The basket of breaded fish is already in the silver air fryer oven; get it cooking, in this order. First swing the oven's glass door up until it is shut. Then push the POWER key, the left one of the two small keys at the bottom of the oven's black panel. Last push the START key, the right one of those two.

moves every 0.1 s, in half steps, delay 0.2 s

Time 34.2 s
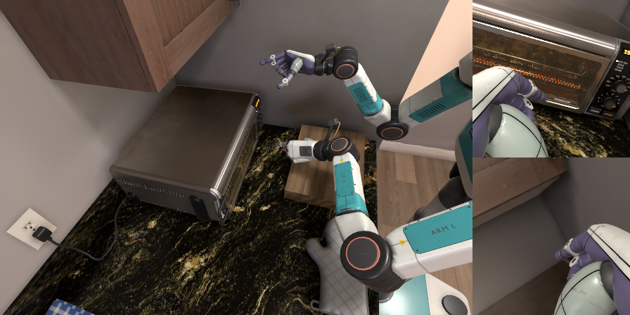C547 R519604432412532464457479588065t515490622i516603619m506536587r491531579l482532571e626657424 L537665414493560579600500509065t515510622i516396618m506464587r491469578l482468570e559635297

hold
hold
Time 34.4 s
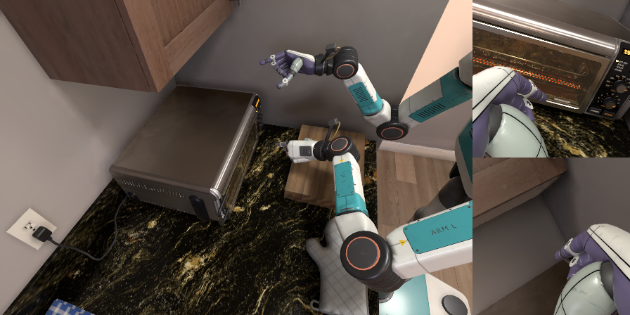C547 R519604432412532464457479588065t515490622i516603619m506536587r491531579l482532571e626657424 L537665414493560579600500509065t515510622i516396618m506464587r491469578l482468570e559635297

hold
hold
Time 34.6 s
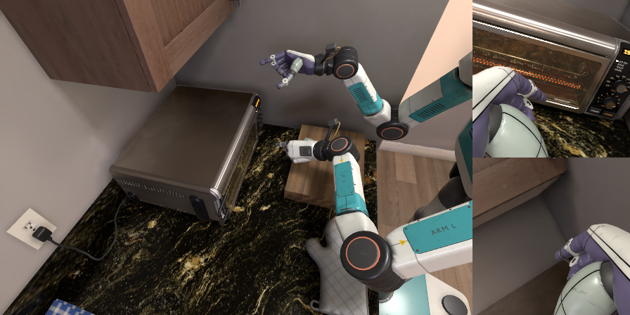C547 R519604432412532464457479588065t515490622i516603619m506536587r491531579l482532571e626657424 L537665414493560579600500509065t515510622i516396618m506464587r491469578l482468570e559635297

hold
hold
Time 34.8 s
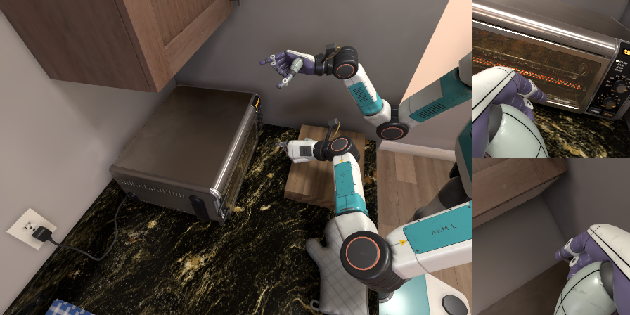C547 R519604432412532464457479588065t515490622i516603619m506536587r491531579l482532571e626657424 L537665414493560579600500509065t515510622i516396618m506464587r491469578l482468570e559635297

hold
hold
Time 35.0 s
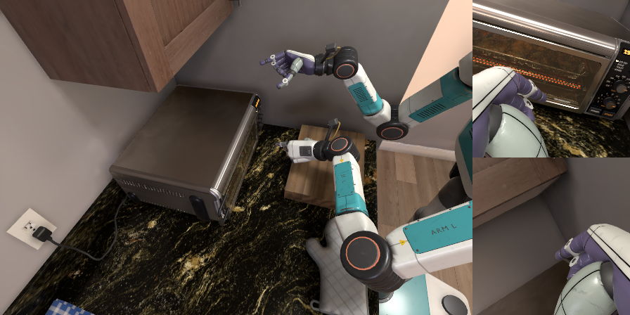C547 R519604432412532464457479588065t515490622i516603619m506536587r491531579l482532571e626657424 L537665414493560579600500509065t515510622i516396618m506464587r491469578l482468570e559635297

hold
hold
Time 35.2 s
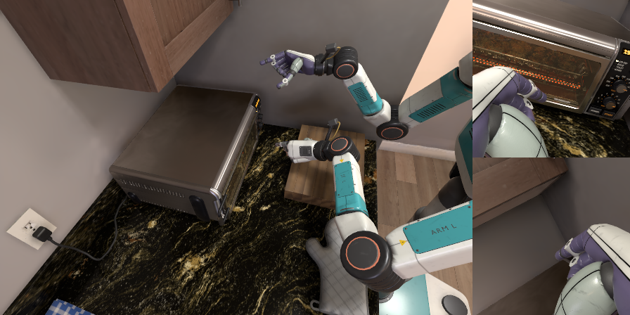C547 R519604432412532464457479588065t515490622i516603619m506536587r491531579l482532571e626657424 L537665414493560579600500509065t515510622i516396618m506464587r491469578l482468570e559635297

done
